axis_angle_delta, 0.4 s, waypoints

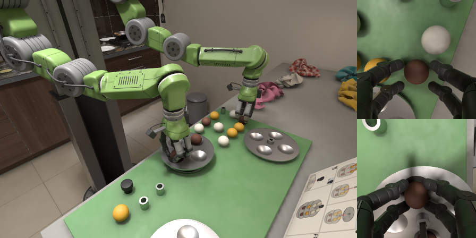R 521 14 66, 0 0 -100, -99 16 0, 19, tips 18 -18 146, 18 17 146, -18 18 146, -18 -17 146. L 574 391 51, 0 0 -100, -19 98 0, 36, tips 19 26 147, 18 -26 146, -18 -26 146, -18 27 147. Base. Camera 852 -306 503, -59 60 -55, 73 68 -3

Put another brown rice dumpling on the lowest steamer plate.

right position: -0.1 0.0 -0.1; rotation: 0.40 -0.87 -0.30 0.1; gripper: 2.5; thumb: 0.0 -0.3 0.0; index: 0.0 0.3 0.0; middle: 0.0 0.3 0.0; ring: 0.0 -0.3 0.0
left position: -0.1 0.0 -1.2; rotation: 0.57 -0.81 -0.09 0.3; gripper: 1.6; thumb: 0.0 -0.9 0.0; index: 0.0 0.9 0.1; middle: 0.0 0.9 0.1; ring: 0.0 -1.1 0.0
base: 0.0 0.0 0.0
